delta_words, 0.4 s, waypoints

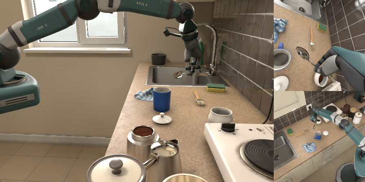R 219 227 870, -18 92 -34, 77 35 54, 0, tips 15 39 124, 17 52 124, 6 45 63. Camera 412, 0 33 94, 100 1 0

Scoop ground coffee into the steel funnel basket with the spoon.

R right 22 up 3 near 13 tipnear 4 ccw 13 tipright 10t501511496i502492497m500500500
